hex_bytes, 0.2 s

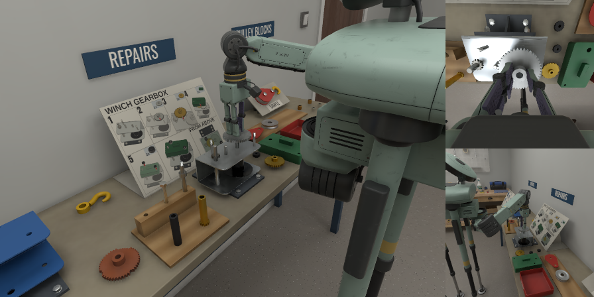R 25 361 815, 0 100 0, 66 0 75, 27. Base. Camera 536, -3 47 88, 100 5 0

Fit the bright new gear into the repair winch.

8027FF83C800800800D3C800800800
